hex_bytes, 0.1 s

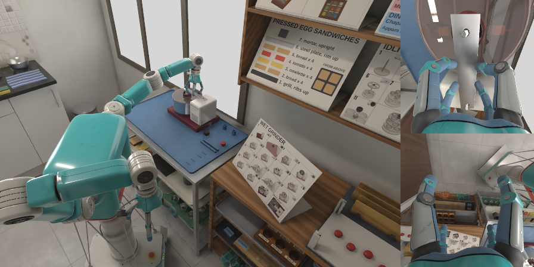R -150 699 462, 0 100 0, -5 0 100, 126, tips 0 -73 123, 72 0 123, 0 72 123, -72 0 123. L -40 834 1465, -8 99 -9, 7 10 99, 46, tips 0 27 121, 33 0 122, 0 -32 122, -30 0 122. Base. Camera 1035, 0 63 78, 100 0 0

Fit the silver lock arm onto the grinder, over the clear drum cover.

8008008008008008000008008008008008008008008008008008008008008008008008008007A680081680180C8008058007F48027EA8007FB800800800
